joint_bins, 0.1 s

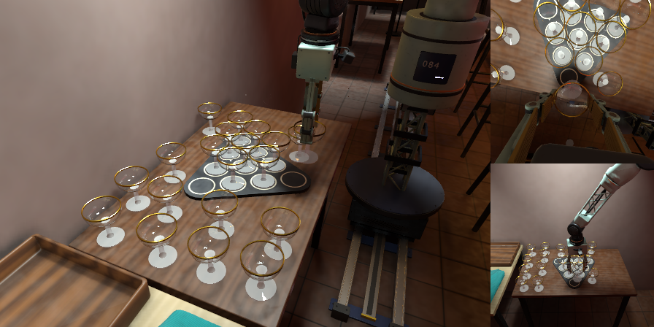R joints 24 53 96 -1 33 62, 778 -329 191, -3 1 -100, -100 -9 3, 85. Torso joints 244. Base. Camera 1615 -165 647, -75 -33 -57, -40 92 0

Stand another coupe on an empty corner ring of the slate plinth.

128 132 126 128 127 128 109 128 128 128 128
